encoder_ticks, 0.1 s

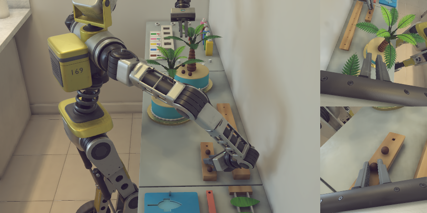R joints 80 72 -138 61 -13 83 -148, 291 -432 42, -14 81 -57, 99 17 0, 19. L joints 113 28 -119 69 -19 80 88, 483 70 328, -32 -63 -71, -88 47 -2, 11. Torso joints 454. Base. Camera -409 -1335 1001, 40 74 -54, 87 -48 -1
2958,2864,475,2740,1896,2987,365,19,3338,2366,698,2834,1829,2954,3049,11,454,0,0,2048

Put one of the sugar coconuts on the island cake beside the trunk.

2965,2910,546,2779,1826,2998,419,18,3340,2366,699,2834,1830,2956,3050,11,452,0,0,2048
